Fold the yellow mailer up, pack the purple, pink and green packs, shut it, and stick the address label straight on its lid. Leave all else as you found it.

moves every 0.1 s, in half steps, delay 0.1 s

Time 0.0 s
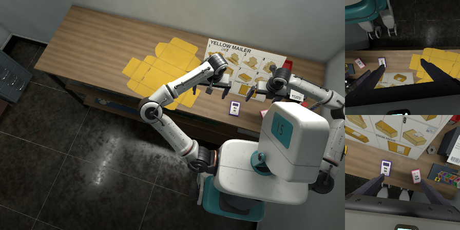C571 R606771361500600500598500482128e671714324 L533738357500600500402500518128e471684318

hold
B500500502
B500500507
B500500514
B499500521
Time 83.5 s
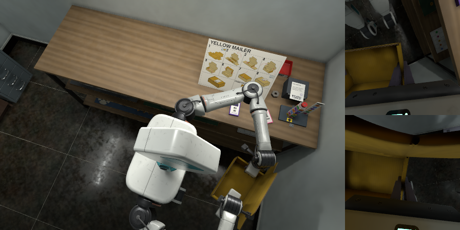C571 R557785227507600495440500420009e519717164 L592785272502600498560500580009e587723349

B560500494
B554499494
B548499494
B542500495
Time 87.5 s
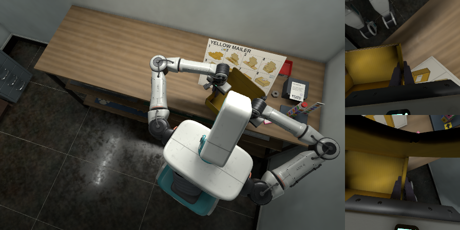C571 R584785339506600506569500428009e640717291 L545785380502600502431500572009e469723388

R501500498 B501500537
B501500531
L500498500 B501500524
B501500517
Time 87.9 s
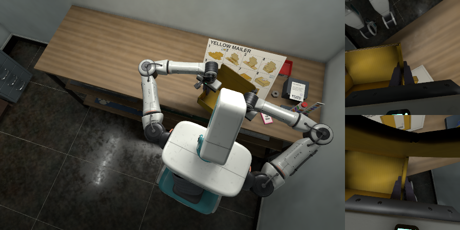C571 R577785345506600506576500435009e638717303 L535785382502600502424500565009e459723383

R503500499 L503500499e504494500 B500500510
Le504494500
hold
L500500500500500500500
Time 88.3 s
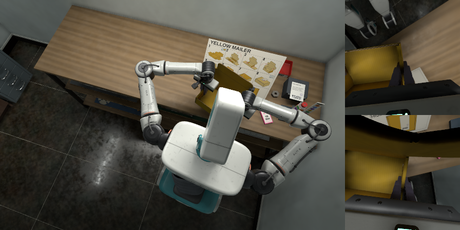C571 R576785346506600507577500436009e638717305 L533785383502600503423500564009e457722382

L499500502
hold
hold
R496500503500498500500 L496500500500498500500
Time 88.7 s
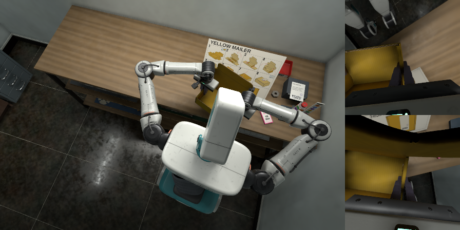C571 R576785346506600507577500436009e638717305 L533785383502600502423500564009e457723382

R481502519500488500500 L469502504500490500500
R464506540500478500500 L440504507500480500500
R456514550500474500500 L428512508500474500500
R459522553500474500500 L430520509502474501500
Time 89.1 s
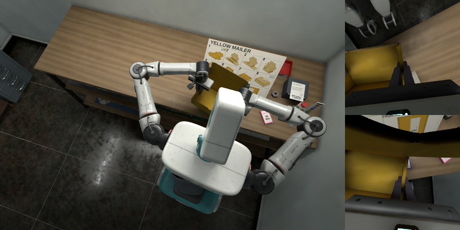C571 R570787353505600507584500446009e632718311 L523787384502600503416500554009e446724380

R460532556500474500500 L435530509502474501500
R458538555500474500500 L435538509500474500500
R456546556500474500500 L435548509500474500500
R457552552502476501500 L442552508502476501500
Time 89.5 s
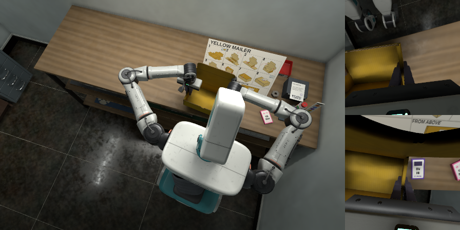C571 R561795365504600508593499464009e622723320 L508795386501600503407500536009e433728374

R473546531502486501500 L463544506502486501500
R490534511 L487532503
R500524500 L500522500
R502516501500500500500 L503516499
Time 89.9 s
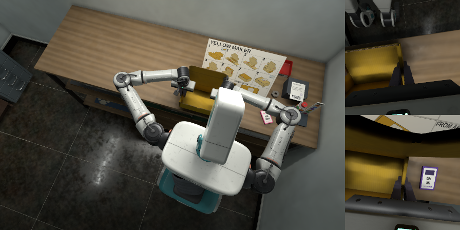C571 R557803369503600508595500470009e618728323 L503803387501600503405500530009e429731372

R500508500 L500510500
hold
hold
R500510500497500501526 L501510498497500501526
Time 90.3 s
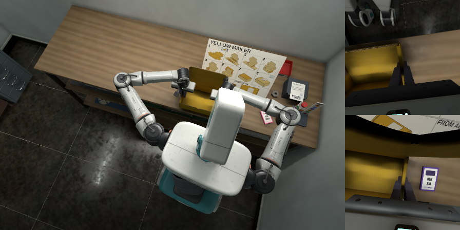C571 R557804369503600509596500470009e618728323 L504804387501600504405500530009e429732372

R498516499 L502516496
R498518499
R498512499 L500510496
R500462500 L499464497
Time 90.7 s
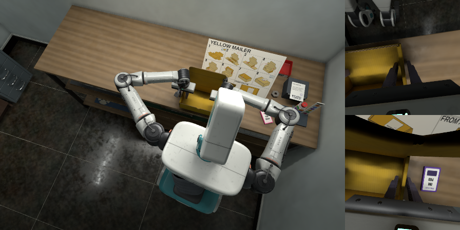C571 R557806370503600508596500470035e617730323 L504806386501600503405500530035e429732372

R498422495e501480498 L498424495e495466497
R499408493e503448495 L498408495e497460496
R506414492500500500540 L496414495e497464496
R542432484508498497540 L481446497e485484490
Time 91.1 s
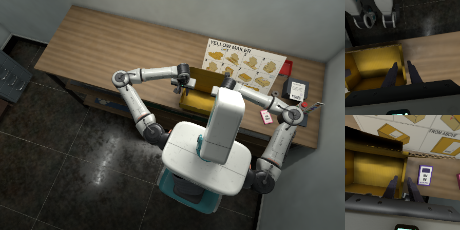C571 R557788368503600509596500470056e618720322 L503788385501600503405500530035e428725371

R582464472516496495527 L466480500e473498482
R601496469521496495500 L459496501500498500500
R598526476518496496500 L459498501498494499500
R574552500513494496500 L460498504496484495500
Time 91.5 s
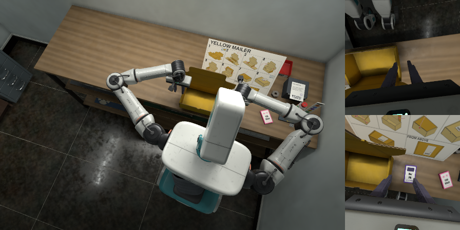C571 R576786363505597523596501473083e636719307 L495785385502600503404501528035e421725366

R546566519509496496500 L461498505492474494500
R519546519504498497500 L475500505496480495500
hold
hold
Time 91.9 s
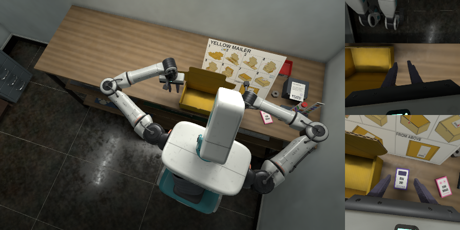C571 R583795366506596526597500476083e639724304 L490785386505600500401505515035e416726362

hold
R500500500 L500500500
hold
L498498499
L498498499
hold
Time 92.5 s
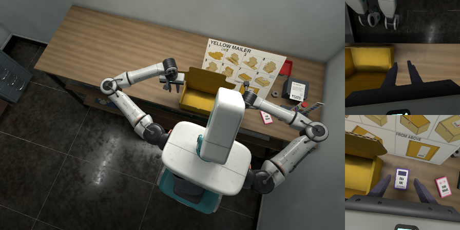C571 R583795366506596526597500476083e639724304 L490785386505600500401504516035e416726362

hold
R497522501500500500497 L483498502496486495500
R497544501 L467496508491470491500
R497548501 L461496511489464490500
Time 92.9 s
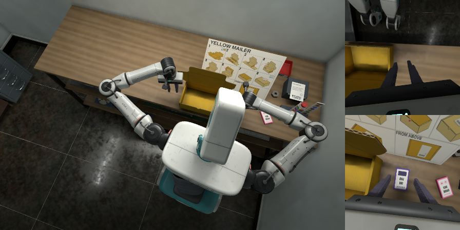C571 R582800366507596526597500476079e639726305 L486784387508600498400508505035e412727358

R499542502500500500497 L462498512491466491500
R500534500 L462498517491466491500
R498524499500500500497 L463498519491466491500
R500512500 L464498522491466491500
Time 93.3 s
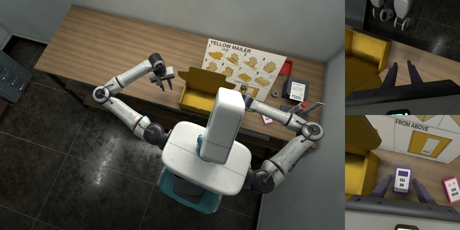C571 R582807366507596526597500476073e639730305 L478784390516598494404515478035e406728351

R500504500500500500497 L468498522491468491500
L479500514496480495500
R500500500500500500497 L493500505498492499500
L500500500
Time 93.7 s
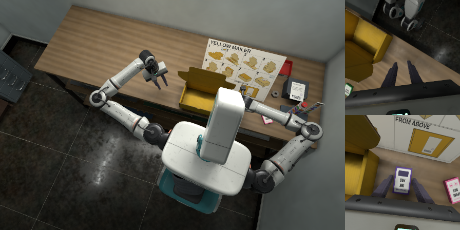C571 R582808366507596526597500475067e638731306 L473783393522597493409517462035e404729348

R500500500500500500497
hold
R500500500500500500497
hold
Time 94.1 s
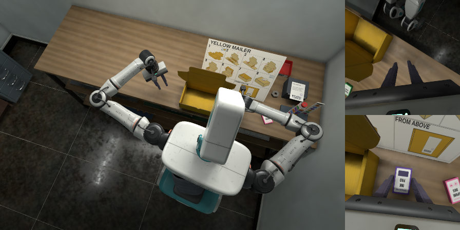C571 R582808366507596526597500475061e638731306 L473783393521597493409517462035e404729348

R500500500500500500497
hold
R500500500500500500497
hold
R498484499500500500497 L495500504499494497540
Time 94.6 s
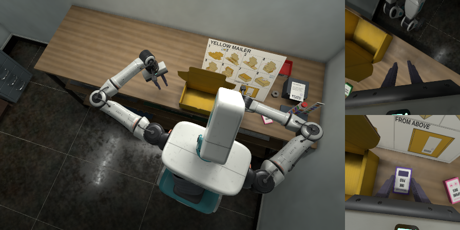C571 R582808366507596526597500475057e638731306 L473783393521597493409517462035e404729348

R496444498 L482500513496482495540
R488412492 L470502523493470492540
R470410480500502500497 L467502526491466491540
R448426478 L467502526489466490540
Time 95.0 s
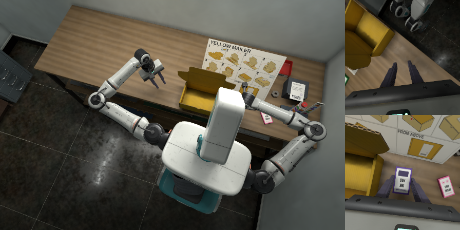C571 R579792364507596526597500475057e638723306 L468784397528596493419520445060e402730344

R429440495497502501500e451458542 L468502526491464491540
R416450515497504501500 L468502526491464491540
R410456526 L467502526491466491500
R408464527500502500500 L467502526491466491500
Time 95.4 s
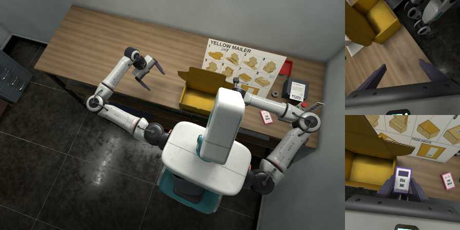C571 R562781365507597525596500473057e625715316 L461784403537593494438520424118e400730341

R404474529500502500500 L468502526491466491500
R405486532502502501500 L470502527492466489500
R406504535502502501500 L468502526491466491500
R416528531503504499500 L468500526491464491500
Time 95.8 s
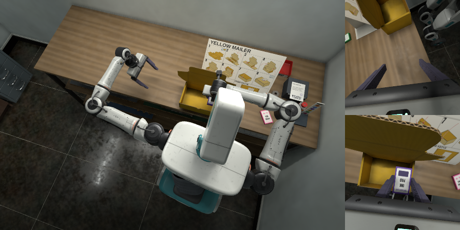C571 R541777372508597525596500471057e605713326 L454784408544590498461518410118e399730339

R438562524 L469498529491464491500
R463588519 L470496527491466491500
R486600513 L472494528491466491500
R499592506 L470494527491466491500
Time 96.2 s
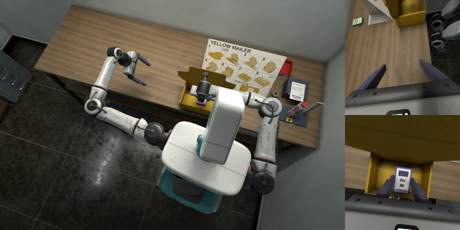C571 R532794376509596525595499470057e595721331 L448784415550586505487513402118e399730338

R501568503 L470492527491466491500
R502542501502500501500 L473488527491466491500
R500526500 L475486527491466491500
R503518499500500500521 L474484529493466492500
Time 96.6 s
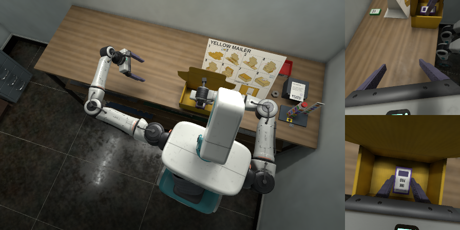C571 R532805377509596526595500470057e595727331 L441781420554583512514506401118e399730337

R500508500 L474482529492464489500
R500502500 L479484523493470492500
L490492511
L498498504500496500500
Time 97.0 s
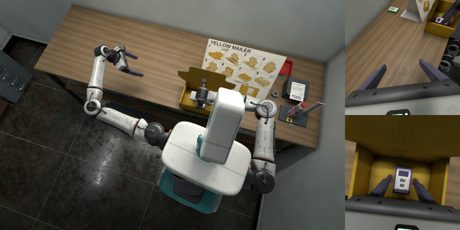C571 R532807377509596526595500470078e595728332 L437778425555581519533500406118e398730337

hold
hold
hold
hold
R497458492500504500500
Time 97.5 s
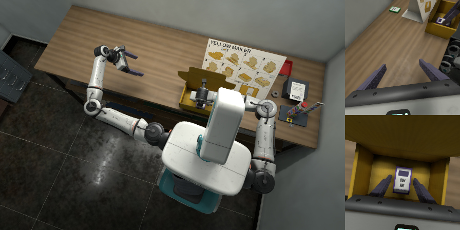C571 R532807376509596526595500470078e595728332 L437778425555581520534500406118e398730337

R497416485499508502500
R499402479499516502500
R509408478496524503535
R532420474495528502500
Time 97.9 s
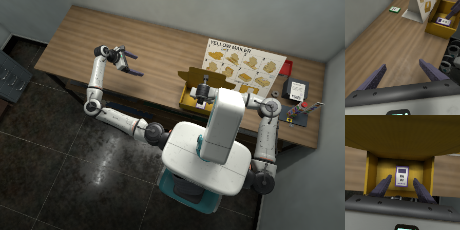C571 R532787372510597524591501459078e596717330 L437778425555581520534500406118e398730337

R557436468495528502500
R577462468496528503500
R590484470496528503500
R594494470495526502500
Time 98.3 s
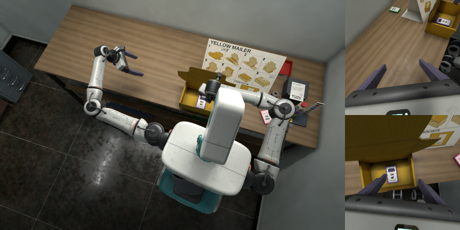C571 R548778366512597519580501441113e609713325 L437778425555581520534500406118e398730337

R596498471495526502500
R596500471496528503500
R596500471495528502500
R593498472495528502500
